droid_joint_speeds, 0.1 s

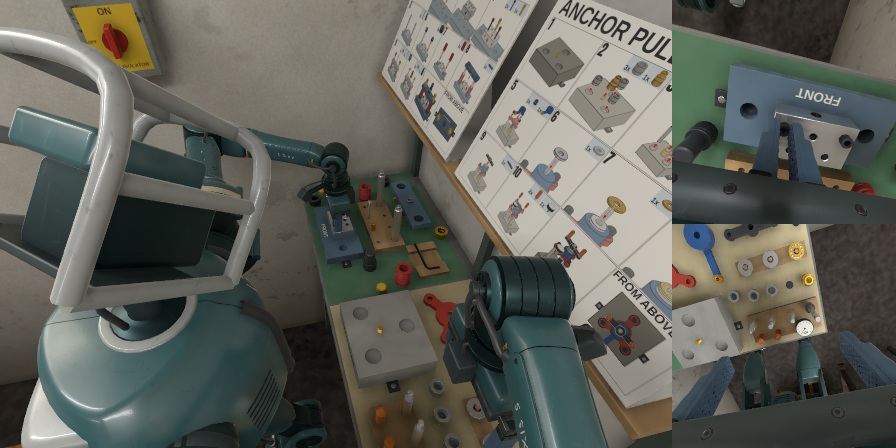R joints 116 33 -89 107 -65 98 -104, 383 -97 1122, 0 0 -100, 0 -100 0, 110. L joints 97 100 -108 116 -96 81 -161, 302 469 893, 0 -1 -100, -5 100 -1, 11. Torso joints 387. Base. Camera 202 -268 1605, 9 72 -69, 99 -16 -3

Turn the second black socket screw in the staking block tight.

[0.00, 0.01, 0.00, 0.01, 0.00, 0.00, 0.00, 0.00, 0.00, 0.01, 0.00, 0.01, 0.00, 0.00, 0.00, 0.76, 0.000, 0.000, 0.000, 0.00]
